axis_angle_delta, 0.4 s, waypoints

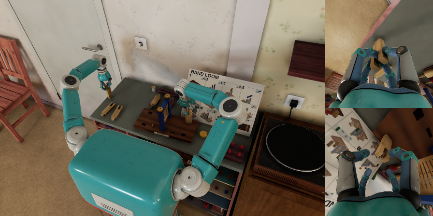R 531 -80 153, 33 -1 -95, -5 100 -3, 58, tips 0 -36 123, 36 0 123, 0 36 123, -36 0 123. L 572 509 100, 0 1 -100, 100 -7 0, 29, tips 0 20 123, 8 0 117, 0 -23 122, 1 0 116. Base. Camera -346 -400 1125, 61 34 -72, 41 -91 -8

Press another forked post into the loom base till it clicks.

right position: 0.0 0.0 0.0; gripper: 5.8; thumb: 0.0 0.0 0.0; index: 0.0 0.0 0.0; middle: 0.0 0.0 0.0; ring: 0.0 0.0 0.0
left position: -0.2 -1.3 2.8; rotation: 0.00 0.03 -1.00 3.2; gripper: 1.4; thumb: 0.0 -2.8 -1.8; index: -2.2 0.0 -1.7; middle: 0.0 3.5 -2.3; ring: 2.2 0.0 -2.1
